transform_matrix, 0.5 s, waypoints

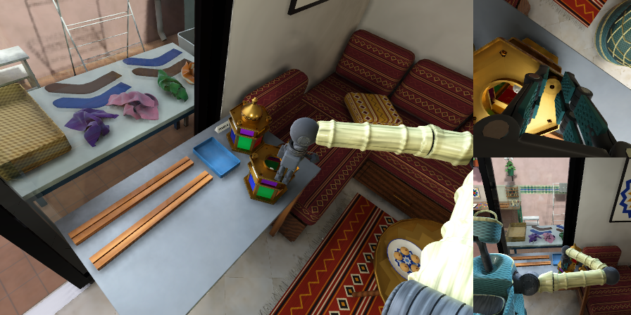R 525 -483 193, 0 0 -100, -40 92 0, 21. Base. Camera 278 83 948, 42 -48 -77, -63 -76 13
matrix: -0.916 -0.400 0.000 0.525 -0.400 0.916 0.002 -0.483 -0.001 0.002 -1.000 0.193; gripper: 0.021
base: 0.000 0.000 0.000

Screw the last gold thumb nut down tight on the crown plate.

matrix: -0.942 0.336 0.002 0.524 0.336 0.942 0.002 -0.483 -0.001 0.003 -1.000 0.192; gripper: 0.000
